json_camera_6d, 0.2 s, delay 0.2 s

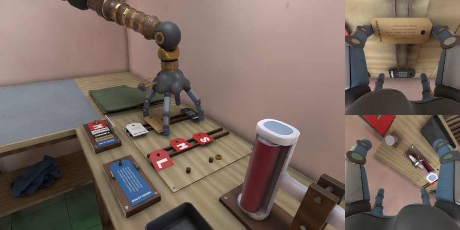R 310 -13 152, -3 89 45, -48 -41 77, 195, tips 0 -110 179, 109 0 179, 0 109 179, -109 0 179. L 2 0 745, 6 86 51, -98 -5 20, 195, tips 0 107 179, 107 0 179, 0 -107 179, -107 0 179. Camera 365, 3 -89 -45
{"right": {"position": [0.310, -0.013, 0.152], "rotation": [-0.874, 0.194, -0.445, -0.485, -0.410, 0.773], "gripper": 0.195, "thumb": [0.000, -0.110, 0.179], "index": [0.109, 0.000, 0.179], "middle": [0.000, 0.109, 0.179], "ring": [-0.109, 0.000, 0.179]}, "left": {"position": [0.002, 0.000, 0.745], "rotation": [-0.200, 0.506, -0.839, -0.978, -0.054, 0.201], "gripper": 0.195, "thumb": [0.000, 0.107, 0.179], "index": [0.107, 0.000, 0.179], "middle": [0.000, -0.107, 0.179], "ring": [-0.107, 0.000, 0.179]}}

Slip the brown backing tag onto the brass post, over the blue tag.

{"right": {"position": [0.310, -0.012, 0.152], "rotation": [-0.874, 0.195, -0.445, -0.485, -0.409, 0.773], "gripper": 0.195, "thumb": [0.000, -0.110, 0.179], "index": [0.109, 0.000, 0.179], "middle": [0.000, 0.109, 0.179], "ring": [-0.109, 0.000, 0.179]}, "left": {"position": [0.000, 0.000, 0.743], "rotation": [-0.200, 0.506, -0.839, -0.978, -0.054, 0.201], "gripper": 0.171, "thumb": [0.000, 0.094, 0.179], "index": [0.093, 0.000, 0.179], "middle": [0.000, -0.095, 0.179], "ring": [-0.094, 0.000, 0.179]}}
